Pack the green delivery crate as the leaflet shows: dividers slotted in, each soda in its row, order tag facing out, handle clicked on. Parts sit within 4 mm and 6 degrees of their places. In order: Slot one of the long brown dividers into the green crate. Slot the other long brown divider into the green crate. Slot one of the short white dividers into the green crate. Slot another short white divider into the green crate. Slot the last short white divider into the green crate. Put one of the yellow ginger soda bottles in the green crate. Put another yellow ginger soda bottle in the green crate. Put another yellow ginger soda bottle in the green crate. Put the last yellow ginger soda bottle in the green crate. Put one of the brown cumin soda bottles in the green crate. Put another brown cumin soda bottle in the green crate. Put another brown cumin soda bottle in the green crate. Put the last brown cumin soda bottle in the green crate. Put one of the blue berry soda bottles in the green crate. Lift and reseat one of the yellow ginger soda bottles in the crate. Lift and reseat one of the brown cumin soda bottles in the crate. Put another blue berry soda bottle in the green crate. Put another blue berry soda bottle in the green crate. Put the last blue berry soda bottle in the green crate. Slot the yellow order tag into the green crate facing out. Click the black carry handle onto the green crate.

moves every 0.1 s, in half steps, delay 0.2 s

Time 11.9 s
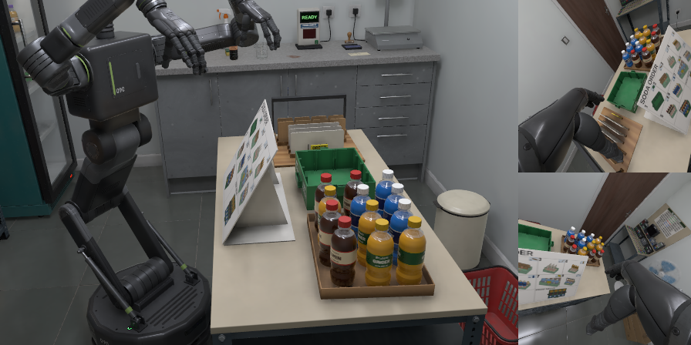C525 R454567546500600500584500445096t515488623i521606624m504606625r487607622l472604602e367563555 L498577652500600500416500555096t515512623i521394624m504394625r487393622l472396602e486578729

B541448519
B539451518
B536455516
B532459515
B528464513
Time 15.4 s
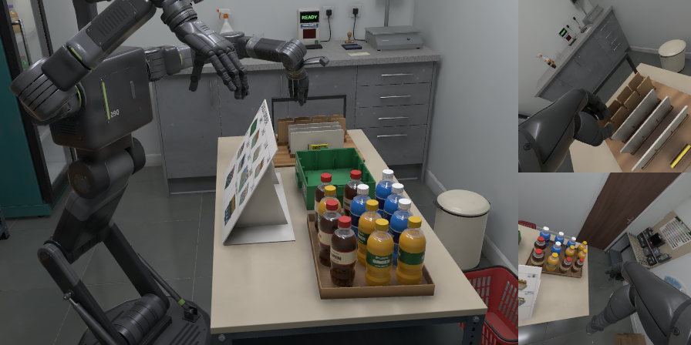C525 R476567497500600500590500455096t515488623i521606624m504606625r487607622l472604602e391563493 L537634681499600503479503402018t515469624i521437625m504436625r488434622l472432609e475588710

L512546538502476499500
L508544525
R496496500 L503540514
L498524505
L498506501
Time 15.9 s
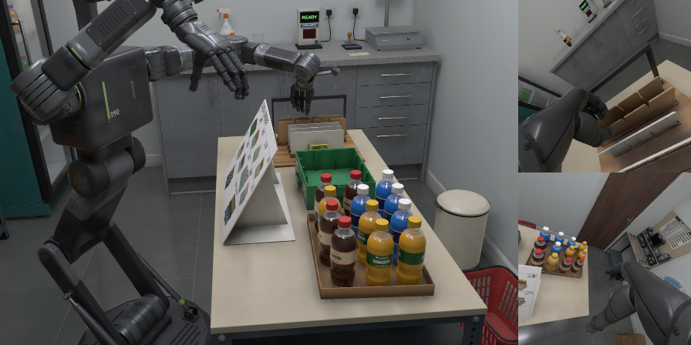C525 R477568497500600500590500455096t515488623i521606624m504606625r487607622l472604602e391563492 L541647691499600503505503400022t515472624i521435625m504435626r488434622l472432609e477591707

hold
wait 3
L496494500
L495494498
hold
L497496499
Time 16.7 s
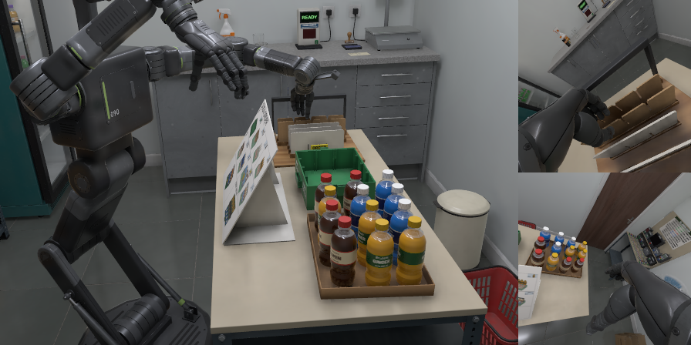C525 R477567497500600500590500455096t515488623i521606624m504606625r487607622l472604602e391563493 L541649691500600503504503400022t515472624i521435625m504435626r488434622l472432609e477592707

hold
hold
L499514498499498498500t500495500i500505500m500506500r500505500l500505500
L498530496
L496534497i500506500m500506500r500505500l500505500
L498530501t500496500i500506500m500506500r500505500l500505500
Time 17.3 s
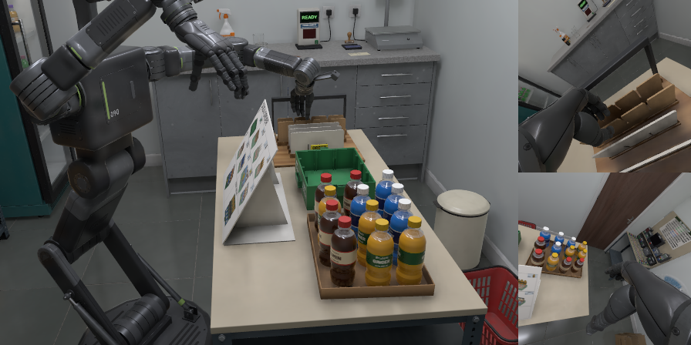C525 R476567497500600500590500455096t515488623i521606624m504606625r487607622l472604602e391563493 L541651691500600503505503400017t515469624i521437626m504438626r488436622l472435609e477593707

L498518501t500496500i500506500m500506500r500505500l500505500
L497510499t500496500i500506499m500506499r500505500l500505500
L497502499t500496500i500506499m500505499r500505500l500505500
Lt500496500i500504500r500505500l500505500
Lt500497499i500501500m500501500r500507500l500507500
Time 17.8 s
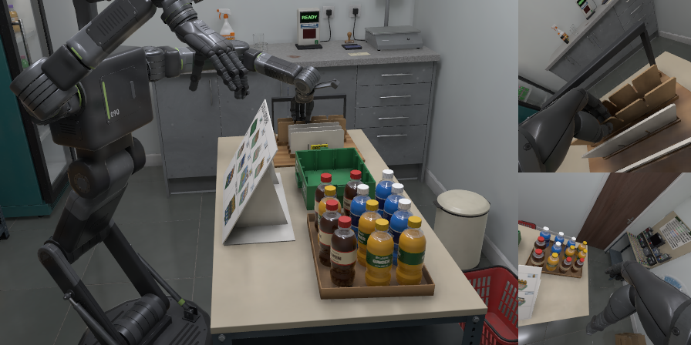C525 R477567497500600500590500455096t515488623i521606624m504606625r487607622l472604602e391563493 L541657691500600503505503400002t515464624i521447625m504447625r488444622l472442609e477595706

Lt501491497i500503498m500502499
Lt501486495i499506497m500503498r500503499
L497494499t501486495r501504498
L497476499t501485495i499506498m500504498l501501500
L497450499500502500500
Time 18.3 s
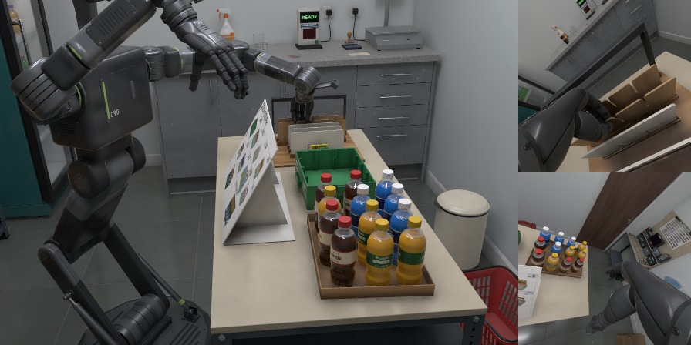C525 R477567497500600500590500455096t515488623i521606624m504606625r487607622l472604602e391563493 L541657691500600503505503400000t515462624i521449625m504448625r487449622l472450609e477595706

L497422499500504500500e494470510
L497402499500506500500i500508497r500502499e494464510
L496396488500508500500e501464502
Re500502500 L496400475500510500500e504454491
L498426456500520500500e506456486
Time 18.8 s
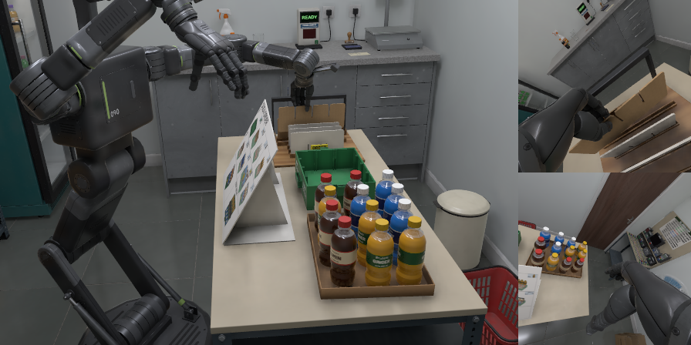C525 R476567497500600500590500455096t515488623i521606624m504606625r487607622l472604602e391563493 L541640691500600503501503400000t516461624i521447626m503449625r488451622l473451609e476590708

L500456442500532500500
L499480431500544500500
L498492425500550500500
L499498413500554500500
L498500405500554500500
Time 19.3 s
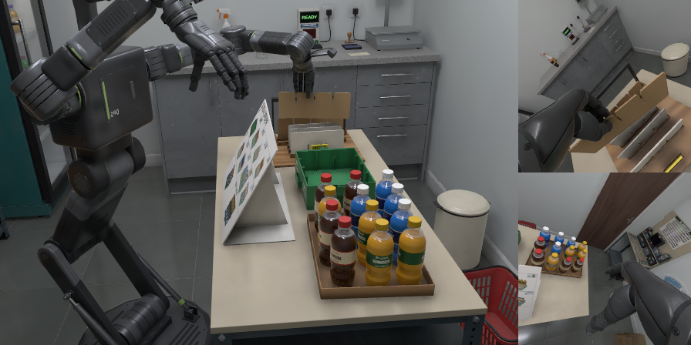C525 R477567497500600500590500455096t515488623i521606624m504606625r487607622l472604602e391563493 L541626677501600503474503404000t516461624i521447626m503449625r487451622l473451609e477582706

L498498398500556500500
L498500398499556498500e514492471
L498500398499554498500e513490471
L499500400500554500500t500487495i499510496m501503499e513494469
L500498402500554500500e514496466
